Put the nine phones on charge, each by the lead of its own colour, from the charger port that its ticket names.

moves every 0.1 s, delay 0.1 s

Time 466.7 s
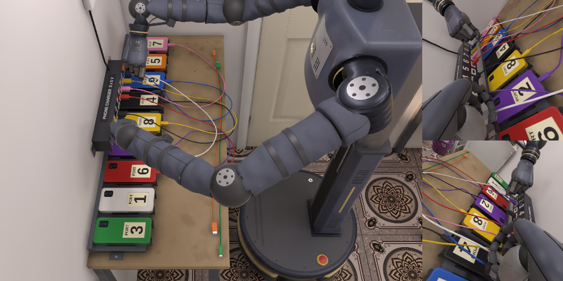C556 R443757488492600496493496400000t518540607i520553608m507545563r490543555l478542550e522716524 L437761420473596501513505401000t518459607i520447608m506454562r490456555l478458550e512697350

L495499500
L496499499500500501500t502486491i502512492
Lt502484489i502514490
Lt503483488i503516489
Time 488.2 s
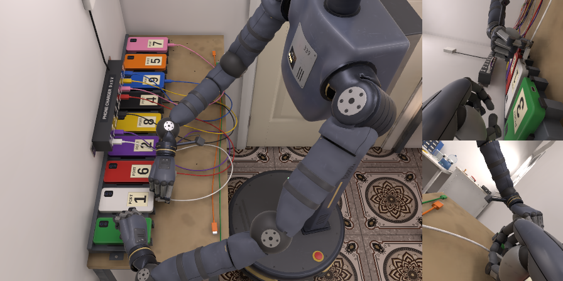C556 R469783383493583445501445417000t517541607i519553608m507545563r490543556l478542551e520742488 L440770359434562542487546412000t517464606i518442608m506457574r490460566l479461560e535719333

hold
hold
R501500499
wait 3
L500497503496500500500
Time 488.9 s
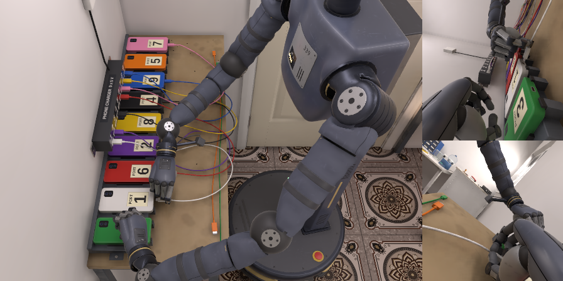C556 R469783383493583445501445417000t517541607i519553608m507545563r490543556l478542551e520742488 L440770359434562542487546412000t517464606i518442608m506457574r490460566l479461560e535719333

L500494506492500500500
L501491509488500500500
L501488512485500500500
L500487513483500500500e507483481
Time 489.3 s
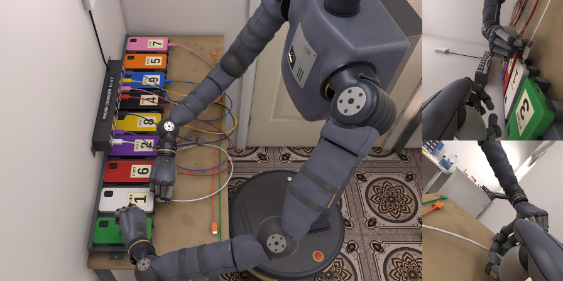C556 R469783383494583445501445417000t517541607i519553608m507545563r490543556l478542551e520742488 L440768361434566535487535407000t517464606i518442608m506457574r490460566l479461560e539718328

L500487513483500500500
L500487513483500500500
L500487513484500500500
L500489510487500500500
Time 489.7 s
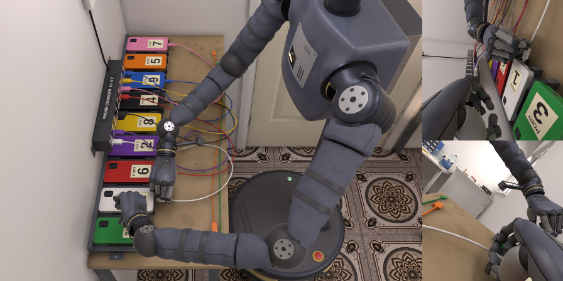C556 R469783383493583445501445417000t517540607i519553608m507545563r490543556l478542551e520742488 L440763367434573516487510401000t517464606i518442608m506457574r490460566l479461560e541710321

L500493507491500500500
L500496504495500500500
hold
hold
